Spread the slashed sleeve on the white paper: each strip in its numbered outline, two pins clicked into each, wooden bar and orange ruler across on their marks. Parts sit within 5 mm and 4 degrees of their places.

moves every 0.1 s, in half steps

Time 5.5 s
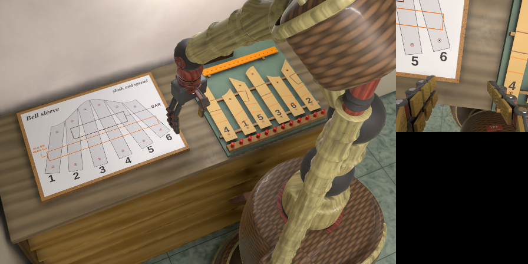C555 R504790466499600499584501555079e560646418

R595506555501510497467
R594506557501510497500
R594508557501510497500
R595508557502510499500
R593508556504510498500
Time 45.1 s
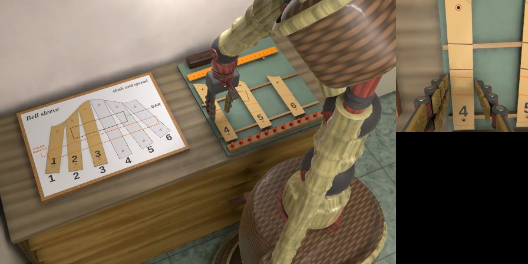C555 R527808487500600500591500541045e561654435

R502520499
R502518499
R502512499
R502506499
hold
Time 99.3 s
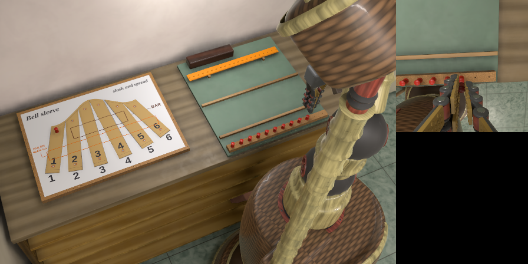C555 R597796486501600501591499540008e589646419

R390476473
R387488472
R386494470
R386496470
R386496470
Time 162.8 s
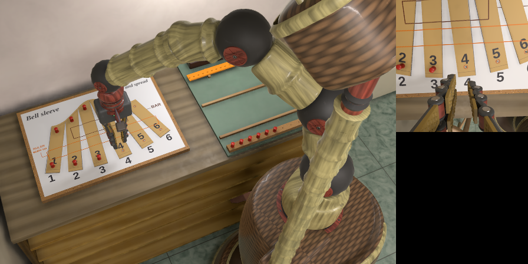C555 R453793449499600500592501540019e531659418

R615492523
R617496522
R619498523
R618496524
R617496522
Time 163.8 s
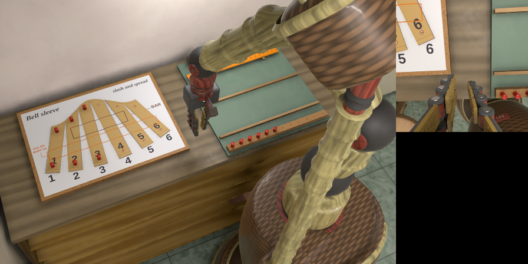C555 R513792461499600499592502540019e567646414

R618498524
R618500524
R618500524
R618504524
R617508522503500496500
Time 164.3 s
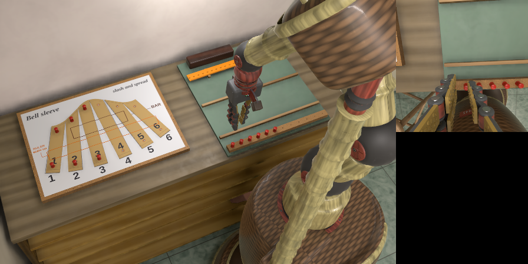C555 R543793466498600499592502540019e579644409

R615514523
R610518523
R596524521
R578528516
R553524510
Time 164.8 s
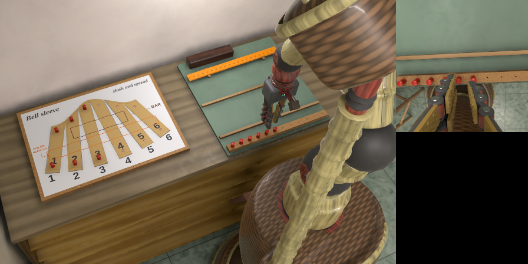C555 R568798471498600500592502540019e583645411

R534518506
R517508503
R507502501
hold
hold
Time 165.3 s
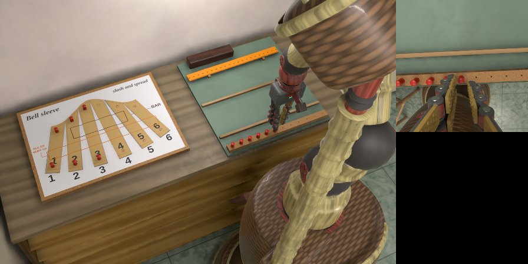C555 R573801472499600500592500540019e583646414

R500506500
R498514501
R498522501
R500526500
R501526497
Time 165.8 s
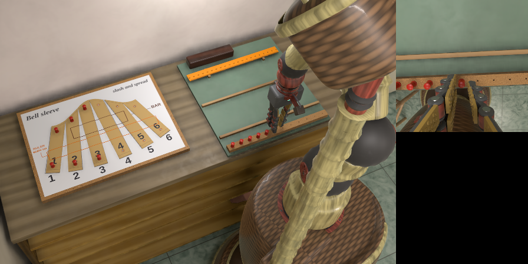C555 R572806473500600500592500540019e582648418

R501524497
R501516497
R502508499
hold
hold
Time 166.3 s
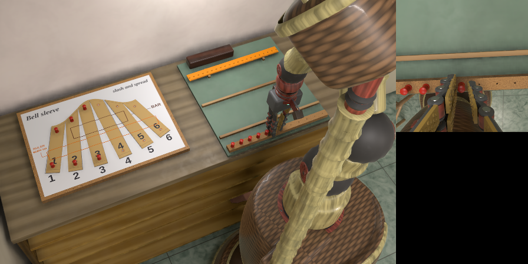C555 R572810472500600500592500540019e582650422

R502498499500500500481
hold
hold
hold
hold
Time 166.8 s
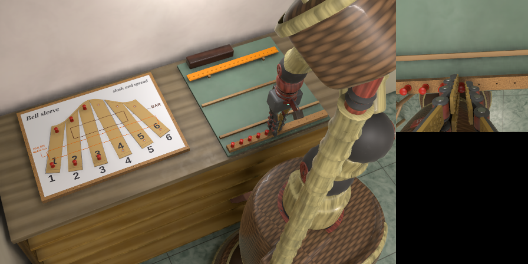C555 R572810473500600500592500540009e582650422

hold
hold
hold
hold
hold
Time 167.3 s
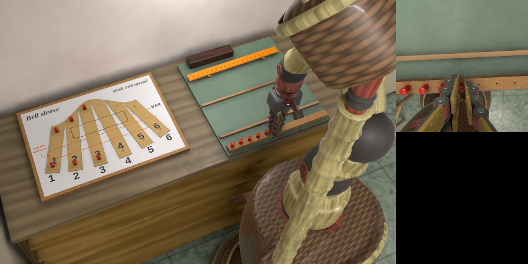C555 R572810473500600500592500540008e582650422

hold
hold
R499486498
R499472498
R494452501
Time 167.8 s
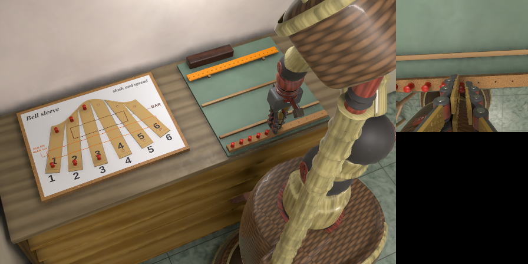C555 R572807473500600500591500540008e582649420

R483440501
R452436507
R424444512
R400460518
R391476518
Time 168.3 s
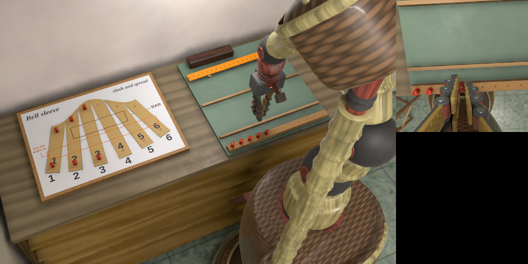C555 R555793476501600501592499540008e581645412

R389486517
R389492517
R390494519
R390498519
R388498520
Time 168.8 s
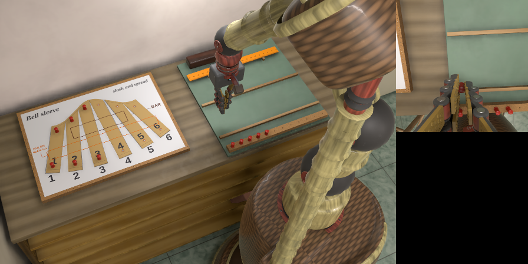C555 R526792481501600500592499540008e569647421

R389500517
R388498520
R390500519
R390498519
R390500519
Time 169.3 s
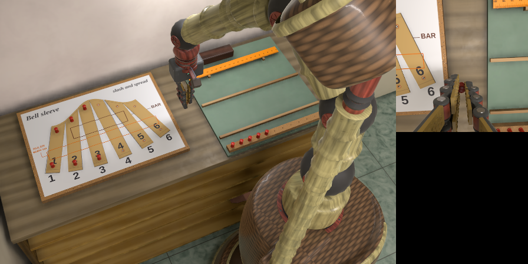C555 R497792486501600500592499540008e554652429

R388498520
R390500519
R390500519
R390498519
R391500518
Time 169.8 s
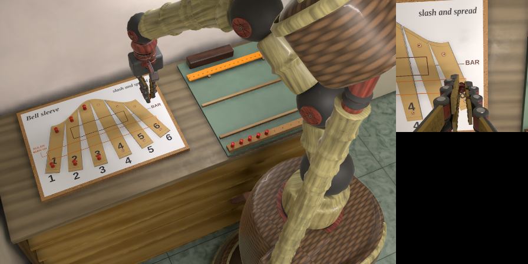C555 R468792491501600500592499540008e536662436

R392502520
R392508520
R392512520
R396520518
R402526518
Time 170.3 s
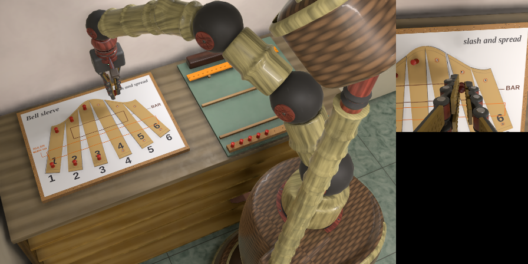C555 R439796496501600500592499540008e518676443

R416532515
R434534511
R460530508
R478520504
R492508502
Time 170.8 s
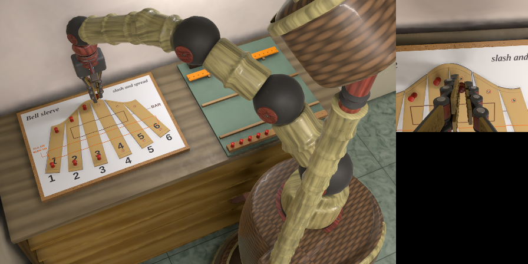C555 R426804498500600500592499540008e507690446

R500500500
hold
hold
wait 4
R504502500
R506510499
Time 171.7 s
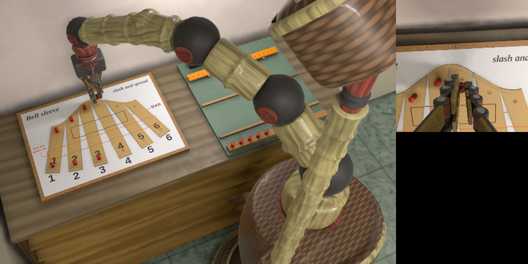C555 R426804498500600500592500540008e507691446

R506516499
R504516500
R503512501
R502508499
R502506499
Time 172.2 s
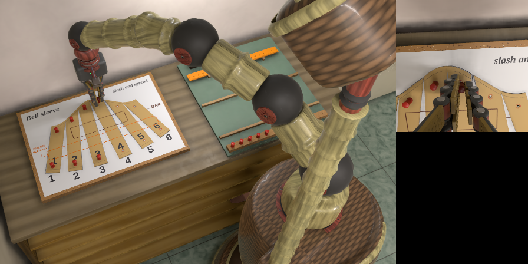C555 R426809499500600500592500540008e506693447

R502506499
hold
R504500500
R504500500
R504504500
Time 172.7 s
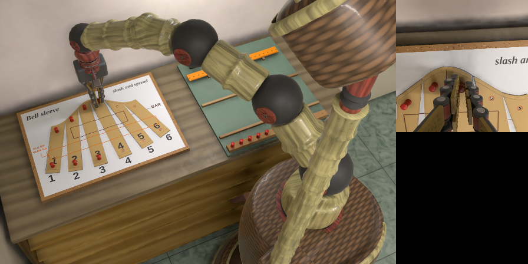C555 R426810499500600500592500540008e506693447

R504508498
R505514497
R507516497
R509518496
R509518496
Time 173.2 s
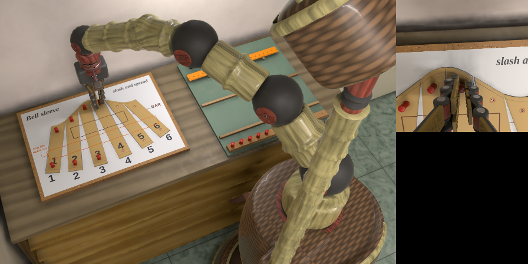C555 R427812498499600501592500540008e506694447

hold
hold
R505504497
R503498501499500498511
R503496501
hold
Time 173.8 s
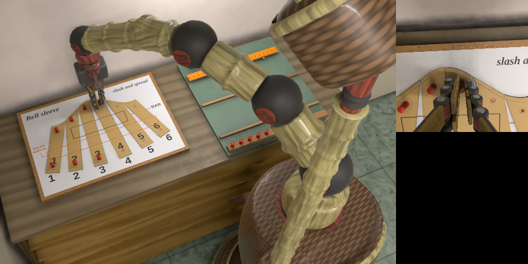C555 R426812498500600500592500540008e506694448

hold
hold
hold
R502492499
R502484499
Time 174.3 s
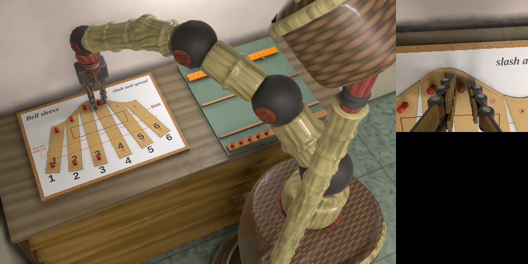C555 R427812499500600500592500540019e506694448

R504470498
R508448498
R518432496
R547426491
R578434483
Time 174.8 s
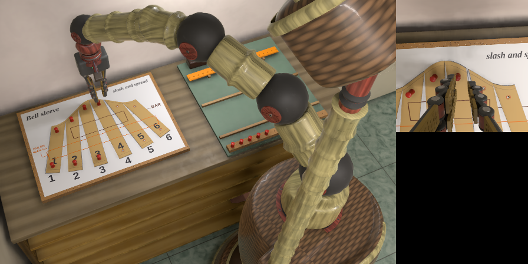C555 R431800498500600501592500540019e511685445

R601450479
R611466478
R616482478
R615490477
R617494476
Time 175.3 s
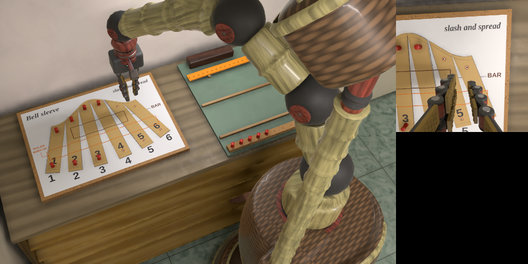C555 R458792492499600501592500540019e530666438

R617496476
R618496477
R617498476
R617498476
R615498477
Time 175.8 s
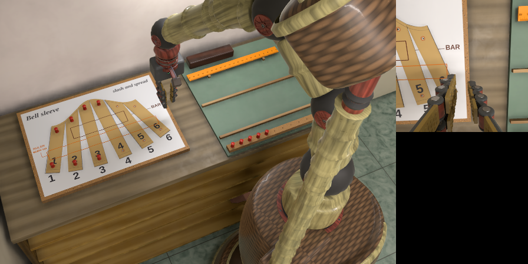C555 R488792485499600501592501540019e548655431

R616498478
R616496478
R618496477
R617498476
R617498476
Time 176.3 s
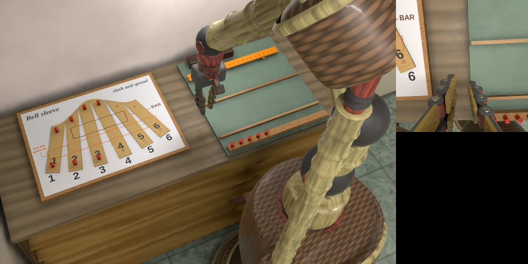C555 R518792479499600501592501540019e565648422

R618500477
R616502478
R616508478
R614512479
R610518479
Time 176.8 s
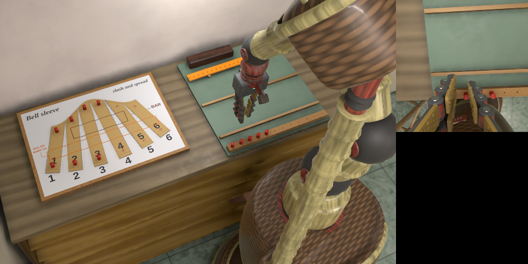C555 R548794473498600500592501540019e579645412

R595524481
R577526486
R553524490
R532518494
R515508499
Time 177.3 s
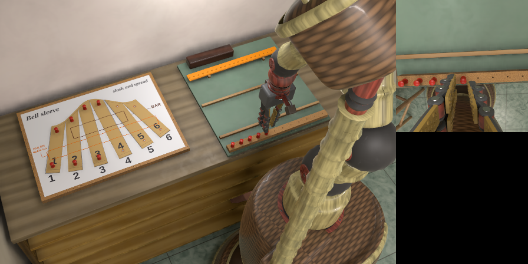C555 R565801469499600500592501540019e582646412

R506502499
R502498499
hold
hold
hold
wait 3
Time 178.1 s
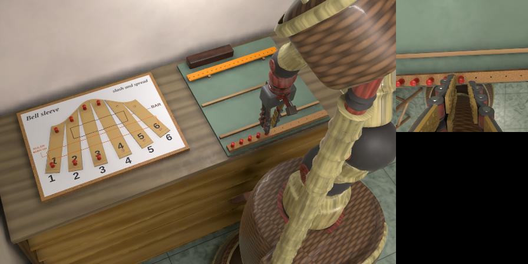C555 R566801469500600500592500540019e582646412

R499506498
R499516498
R499524498
R500526500
R502526499
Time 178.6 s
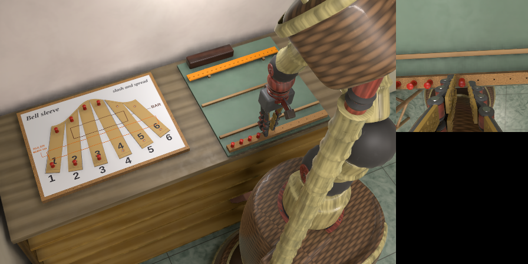C555 R565806469500600500591500540019e581648417

R502524499500500500500
R502516499
R500508500
hold
hold
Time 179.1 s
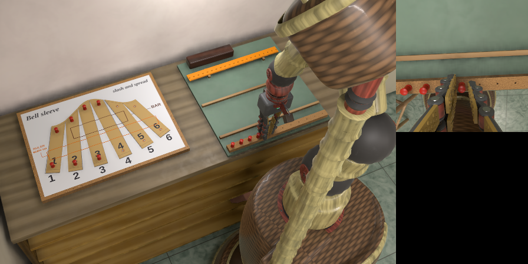C555 R565810469500600500591500540019e579650421

R502498499500500500481
R502498499
hold
hold
hold
hold
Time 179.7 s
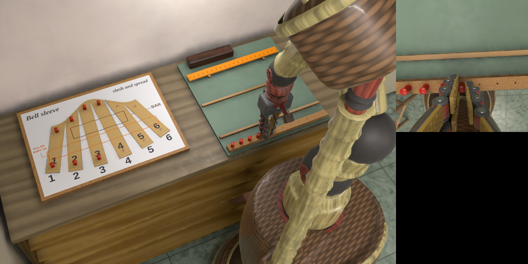C555 R565810469500600500591500540009e579650421

hold
hold
hold
hold
hold
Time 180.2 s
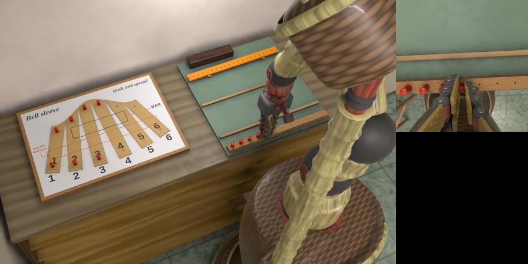C555 R565810469500600500591500540008e579650421

hold
R502486499
R499470498
R494450496
R480438496
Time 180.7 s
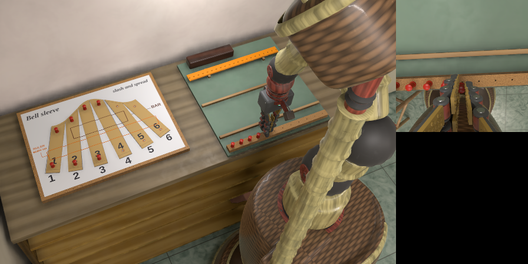C555 R565805469500600500591500540008e581647416

R450436493
R419446488
R397462484
R389474484
R386486483
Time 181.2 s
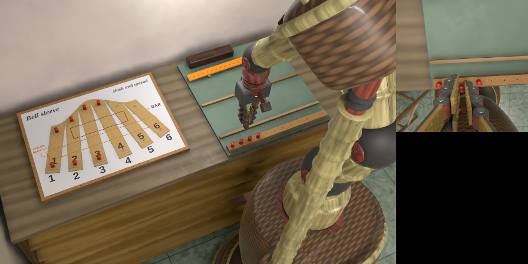C555 R544793466502600501591498540008e579644409

R385492481
R385496481
R385498481
R385498481
R385498481
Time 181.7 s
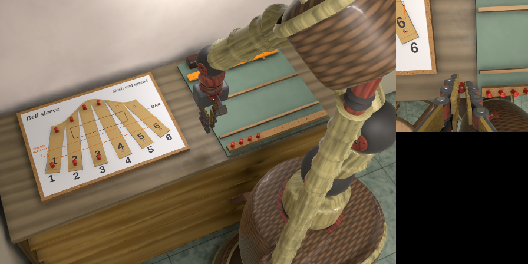C555 R514792462502600501591498540008e566646414

R386498483
R388500482
R386502483
R386502483
R386506483
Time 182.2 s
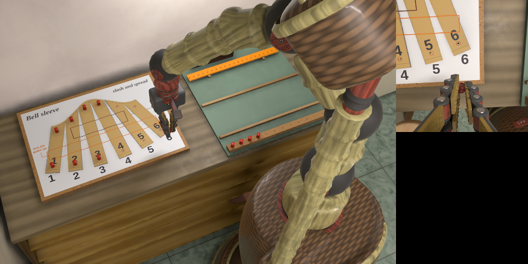C555 R485793458501600500592499540008e549651418

R388512482
R390522483
R396528485
R412534486
R433536490
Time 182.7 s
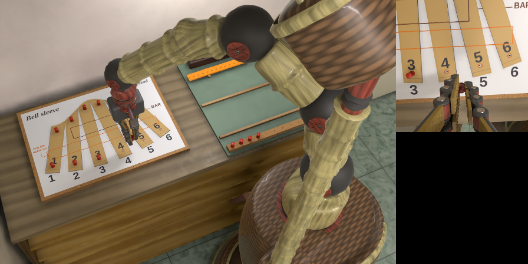C555 R457799454502600500592498540008e530661421

R456530492
R474522497
R488510499
R497502499
hold
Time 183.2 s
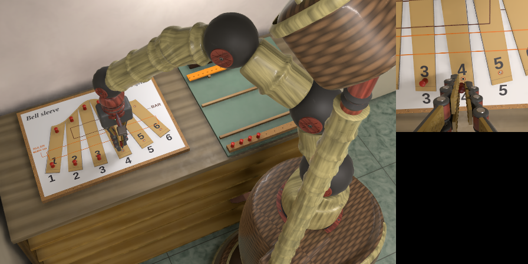C555 R450804453500600500592500540008e524666422

hold
R505504502
R506512504
R506516504
R505516502
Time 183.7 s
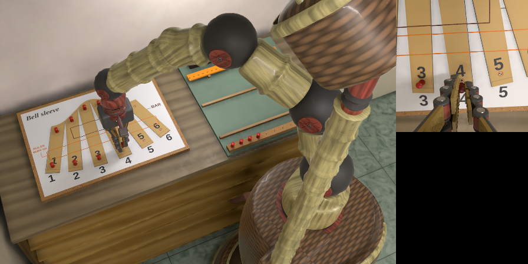C555 R451807453500600500591500540008e523667423

R504512500
R502510499
R502508499
R502512499
R504512500
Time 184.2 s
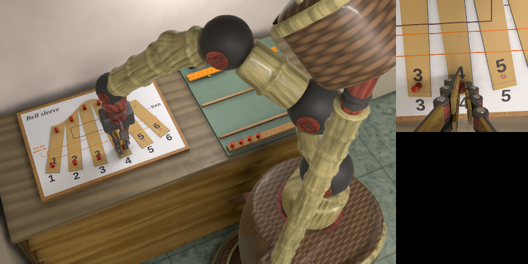C555 R451810453500600500591500540008e521669423

R506514499
R507516497
R507518497
R507514497
hold
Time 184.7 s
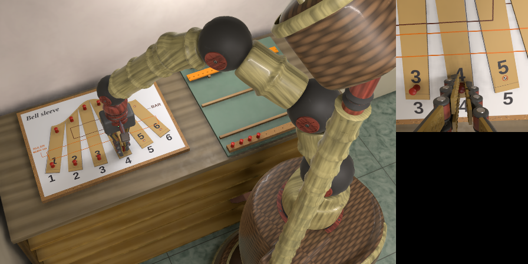C555 R451812453500600501591500540008e521670424

hold
R505506497
R502500499497500499511
R502498499
hold
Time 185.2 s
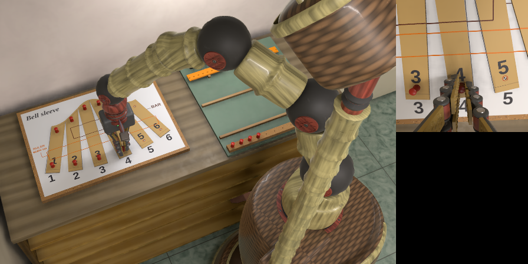C555 R451812453500600500591500540009e520670424

hold
hold
hold
R503494501
R503484501
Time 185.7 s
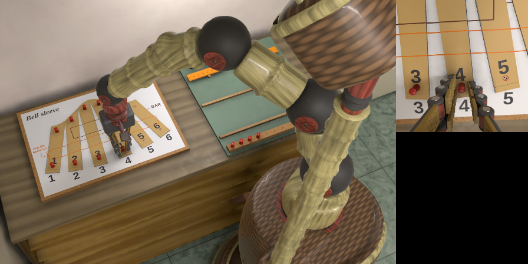C555 R451812453500600499591500540019e520670424

R503472501
R504452500
R513440500
R537430504
R568434508
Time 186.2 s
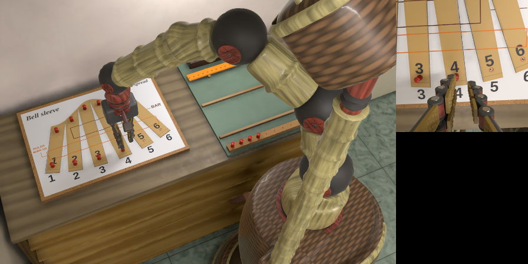C555 R456799454500600500592500540019e528663422

R591446510
R603464513
R609480515
R611488514
R611494514
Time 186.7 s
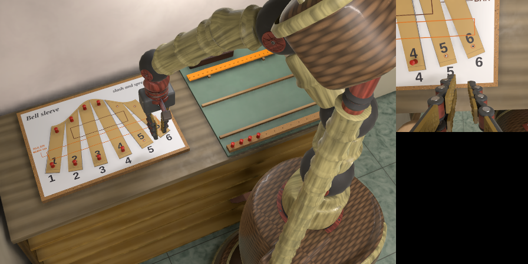C555 R482792457499600499592501540019e547652419

R612496513
R612498513
R612498513
R611498514
R611498514
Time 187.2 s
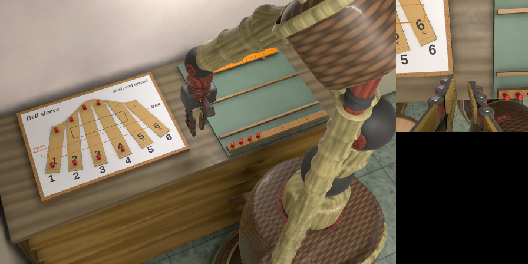C555 R511792460499600499591501540019e564647415

R613500515
R613502515
R611506514
R611508514
R609514515503498496500
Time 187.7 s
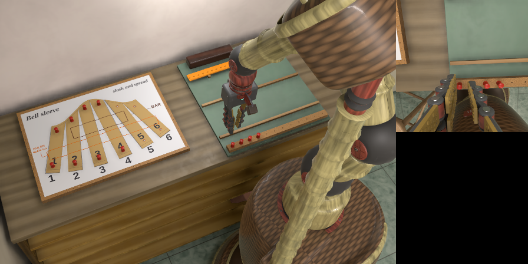C555 R539794464499600499591502540019e577645410

R603520513
R587526512501500497500
R570526509
R547522506
R530516503
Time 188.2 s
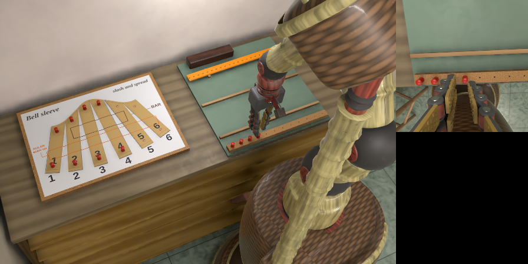C555 R557800466499600499591501541019e581645411

R514508502
hold
hold
hold
R502506499
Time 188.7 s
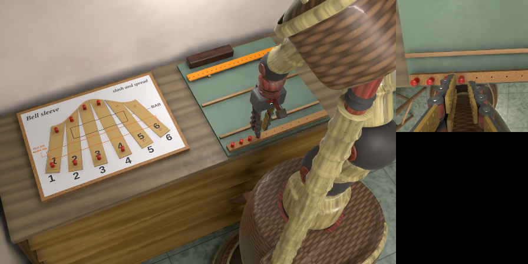C555 R558801466500600500591500541019e580646412

R502514499
R502522499
R502526499
R502528499
R502524499
